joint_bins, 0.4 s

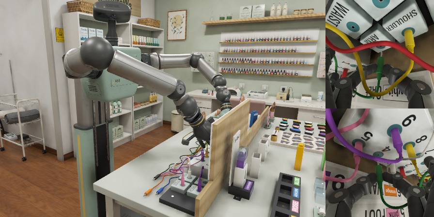R joints 102 32 -122 95 -28 0 15, 660 -56 960, 38 46 -80, -76 65 1, 5, tips 0 -13 144, 23 78 145, 0 10 146, -23 87 142. L joints 98 48 -120 94 -29 5 2, 663 187 937, 40 -45 -80, 73 68 -2, 5, tips 0 13 144, 23 -78 145, 0 -10 146, -23 -78 145. Torso joints 766. Base. Camera 915 -890 1323, -51 83 -23, 85 53 1

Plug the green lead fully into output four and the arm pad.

128 128 128 128 128 128 128 0 128 128 128 128 128 128 128 128 128 128 128 128 127 129 129 131 128 122 134 0 128 128 128 128 128 128 128 128 128 128 128 128 128 128 128 128
